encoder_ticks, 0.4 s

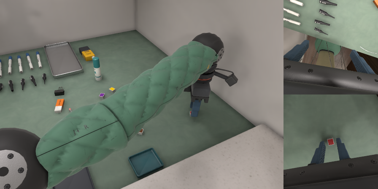R joints 50 30 -40 62 48 -94 54, 956 -396 908, 0 0 -100, -64 -77 0, 30. L joints 126 9 -145 140 79 -34 119, 442 51 1055, 0 0 -100, 0 -100 0, 110. Torso joints 850. Camera 532 -742 1376, 43 66 -62, 84 -54 0
2619,2394,1588,2754,2596,980,2667,30,3476,2156,399,3641,2945,1663,3398,110,850

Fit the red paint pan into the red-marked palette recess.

2616,2391,1587,2746,2594,989,2663,22,3476,2156,399,3641,2944,1663,3399,110,850
